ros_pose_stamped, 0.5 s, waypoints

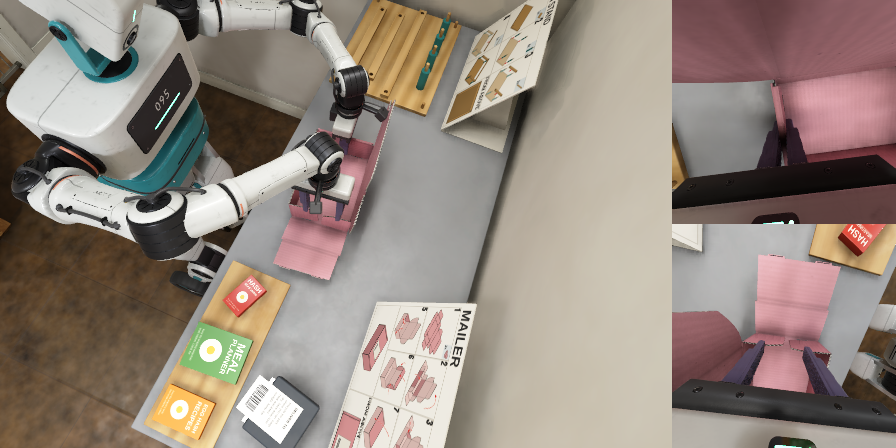R 504 -15 86, 1 1 -100, -100 -5 -1, 71. L 485 215 27, 0 0 -100, 6 -100 0, 9. Base. Camera 629 -389 959, -9 37 -92, 94 34 5
right_pose: {position: {x: 0.5039, y: -0.0151, z: 0.0861}, orientation: {x: -0.724, y: 0.690, z: -0.002, w: 0.006}}
right_gripper: {position: 0.0709}
left_pose: {position: {x: 0.4846, y: 0.2154, z: 0.0268}, orientation: {x: 1.000, y: 0.030, z: 0.001, w: 0.000}}
left_gripper: {position: 0.0088}
base: {forward: 0.0000, left: 0.0000, turn_left: 0.000}

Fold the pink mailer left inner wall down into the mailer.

right_pose: {position: {x: 0.5029, y: -0.0161, z: 0.0752}, orientation: {x: -0.725, y: 0.689, z: 0.000, w: 0.000}}
right_gripper: {position: 0.0721}
left_pose: {position: {x: 0.4853, y: 0.2155, z: 0.0110}, orientation: {x: 1.000, y: 0.030, z: 0.001, w: 0.000}}
left_gripper: {position: 0.0075}
